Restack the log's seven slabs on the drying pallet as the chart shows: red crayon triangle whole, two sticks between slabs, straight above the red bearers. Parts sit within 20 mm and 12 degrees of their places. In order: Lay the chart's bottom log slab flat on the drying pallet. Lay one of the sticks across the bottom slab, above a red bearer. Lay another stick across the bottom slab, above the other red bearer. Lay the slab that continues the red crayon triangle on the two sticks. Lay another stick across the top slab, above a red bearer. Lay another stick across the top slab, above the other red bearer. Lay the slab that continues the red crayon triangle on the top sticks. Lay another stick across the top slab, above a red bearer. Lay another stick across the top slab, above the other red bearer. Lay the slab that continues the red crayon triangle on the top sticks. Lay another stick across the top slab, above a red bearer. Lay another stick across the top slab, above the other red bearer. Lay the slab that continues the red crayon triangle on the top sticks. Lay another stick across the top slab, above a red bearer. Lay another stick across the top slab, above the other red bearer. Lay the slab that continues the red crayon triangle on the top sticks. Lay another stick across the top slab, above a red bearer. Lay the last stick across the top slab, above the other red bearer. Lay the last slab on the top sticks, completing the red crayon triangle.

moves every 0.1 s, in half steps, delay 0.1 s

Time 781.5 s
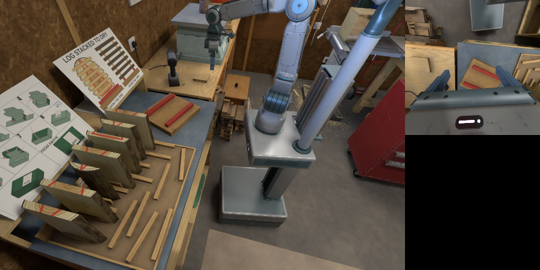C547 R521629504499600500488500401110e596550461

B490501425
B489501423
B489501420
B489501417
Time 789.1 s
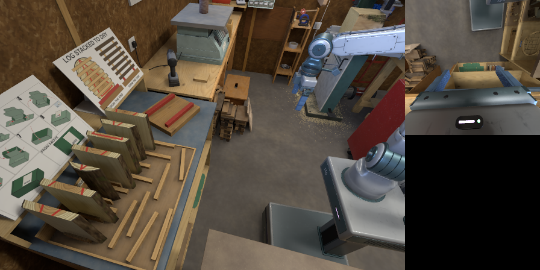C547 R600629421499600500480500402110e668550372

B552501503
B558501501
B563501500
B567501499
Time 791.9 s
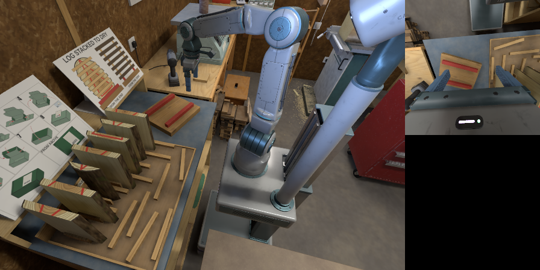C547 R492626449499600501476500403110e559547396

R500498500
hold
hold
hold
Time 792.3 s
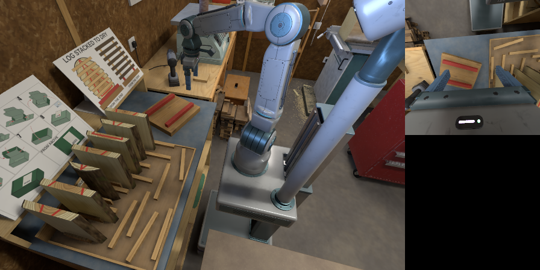C547 R492625449499600500476500403110e559546396

R492496480507502500500e497496476
R483492461513504499500
R479492443516506499500
R474492440519506501460
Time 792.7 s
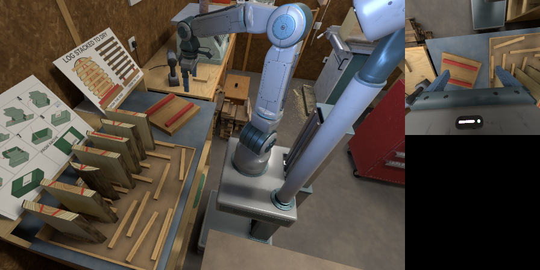C547 R488624441500600508473508404110e561546391

R468490434522506501460
R459490422524508500460
R448494414524508500478
R443498414522506501500
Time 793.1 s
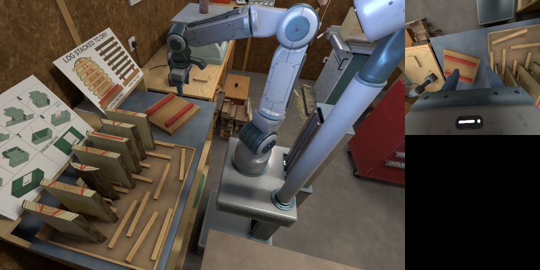C547 R480622426501597525468524408050e562545388

R438500418519506501500
R433504419516504501500
R425510423510502502500
R421514428505500503500
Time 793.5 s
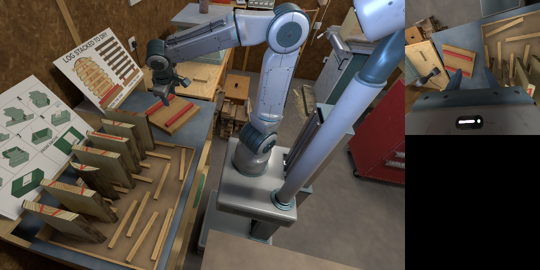C547 R465623408501593537465534413050e549545379

R415518436498498503500
R411522442493498503500
R404526452489496502500e409526439
R401530460486494500500
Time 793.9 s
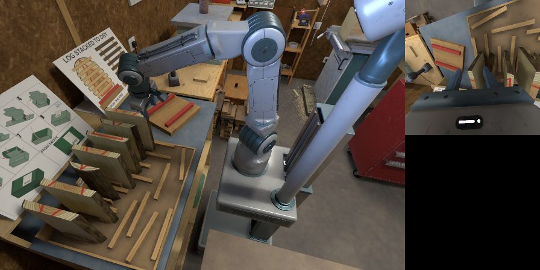C547 R446628396499594533465531411050e531548366

R398534468481494499500
R399536473477494498500
R398536478474492499500
R401536482474492499500
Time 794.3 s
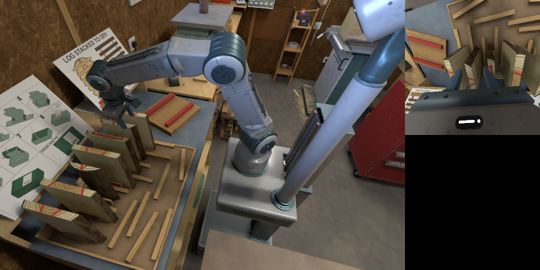C547 R425635389500598519470518406050e509558361

R408534485476492500500
R420530488477492498500
R442520491481494499500
R461512497487496501500
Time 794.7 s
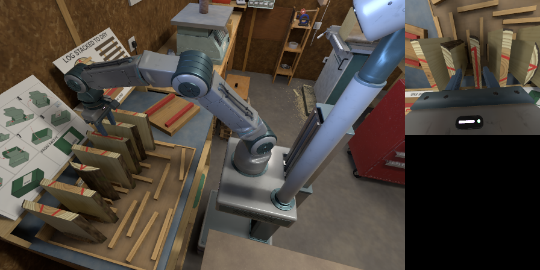C547 R408642386501600503475503403050e493570365

R481504499
hold
hold
hold
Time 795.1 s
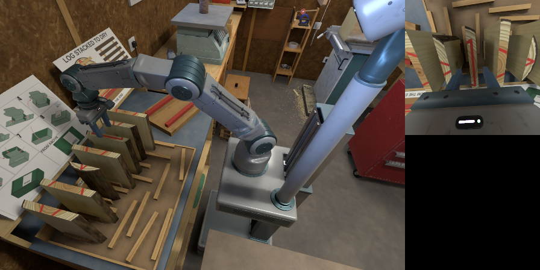C547 R406642386500600500476501403050e490572366

hold
hold
R500512500
R498522499
R500528497
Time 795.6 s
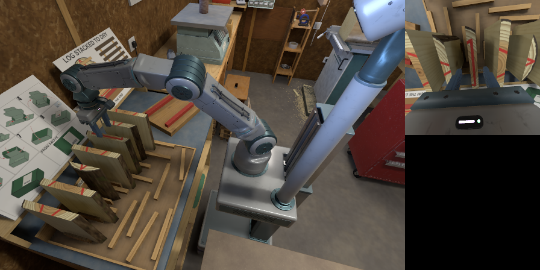C547 R406644386500600500476500403050e490572366

R500526497
R501524498
R500524500
R500524500
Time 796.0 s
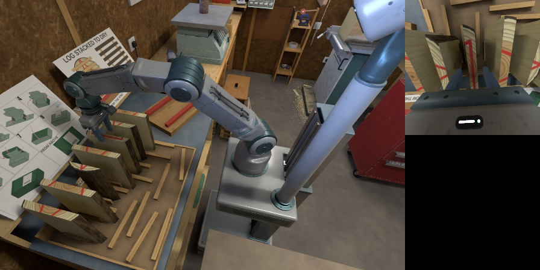C547 R405649385500600500476501403050e489573366

R500524500
R500524500
R500524500
R500514500
